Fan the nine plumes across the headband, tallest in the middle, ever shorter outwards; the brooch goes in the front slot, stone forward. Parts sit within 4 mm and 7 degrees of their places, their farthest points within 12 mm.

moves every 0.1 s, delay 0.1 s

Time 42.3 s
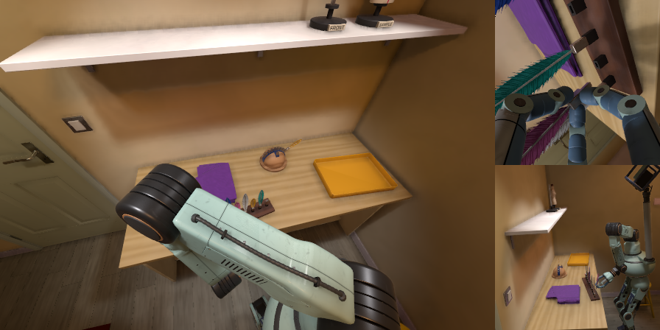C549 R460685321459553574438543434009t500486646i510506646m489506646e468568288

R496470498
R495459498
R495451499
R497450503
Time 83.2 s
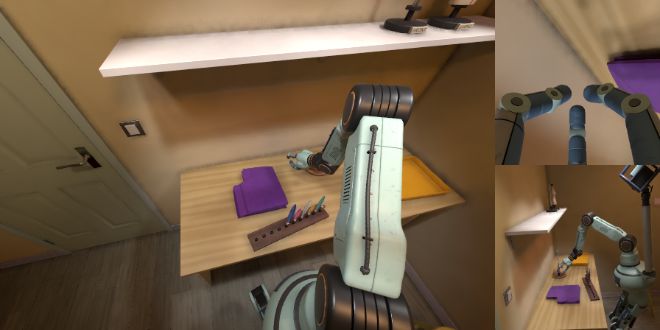C549 R561672410464564567422519440016t500484646i514508647m486508646e571554333

B521537499
B520536499
B519534500
B519532500
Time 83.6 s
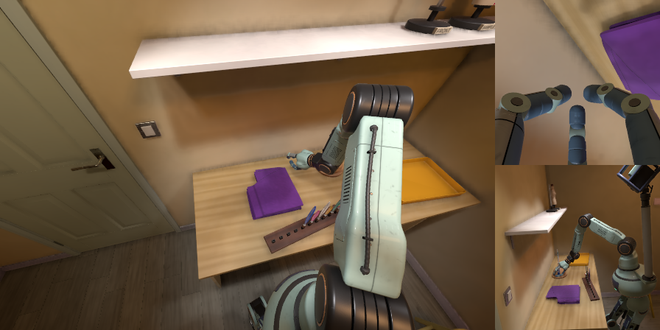C549 R561672410464564567422519440016t500484646i514508647m486508646e571554333

B517530500
B516528500
B514525500
B513522500
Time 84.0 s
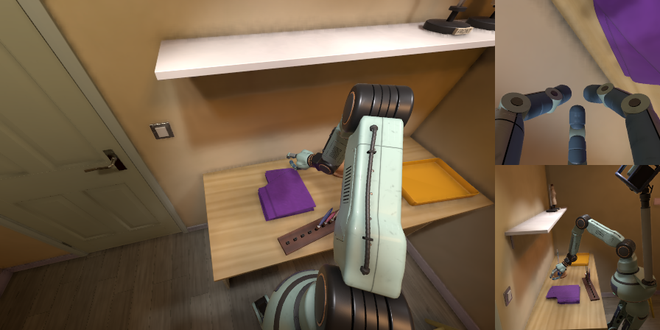C549 R561672410464564567422519440016t500484646i514508647m486508646e570554333

B511519500
B509516500
B507513500
B505510500
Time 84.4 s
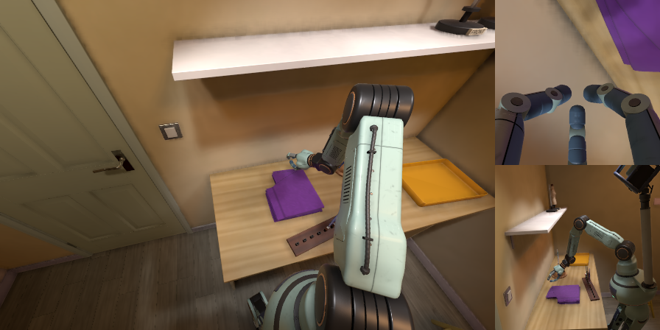C549 R561672410464564567422519440016t500484646i514508647m486508646e570554333

B504506500
hold
hold
hold
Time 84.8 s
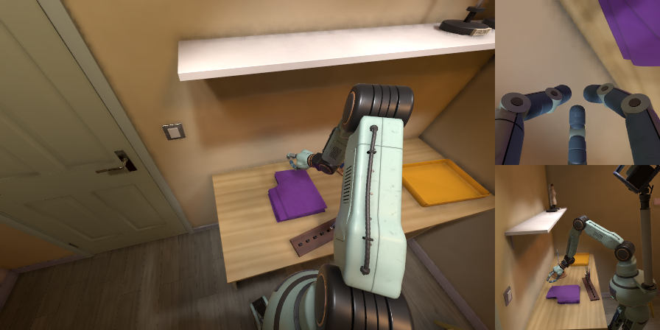C549 R561672410464564567422519440016t500484646i514508647m486508646e569554333

hold
hold
hold
hold
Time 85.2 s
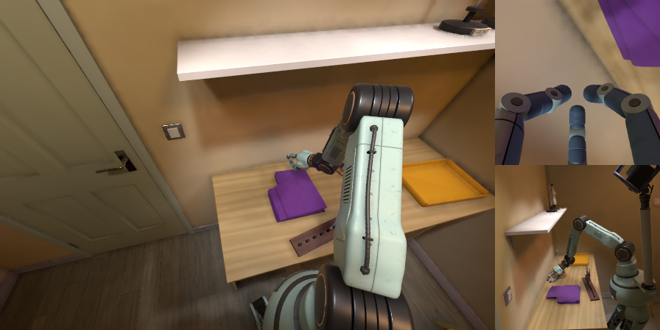C549 R561672410464564567422519440016t500484646i514508647m486508646e569554334

hold
R504497495t500498500i502501500m498502500
R509494488
R516489478500499499500
R521484469500499498500
